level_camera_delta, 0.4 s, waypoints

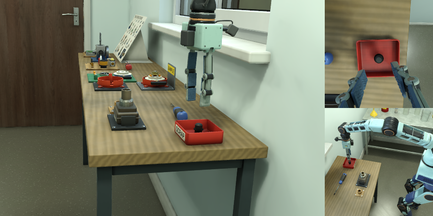R 100 222 946, 1 100 0, 48 0 -88, 52. Base. Camera 1139, 1 26 96, 100 -4 0

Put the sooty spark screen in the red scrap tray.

R483460495500500500528 B500500500
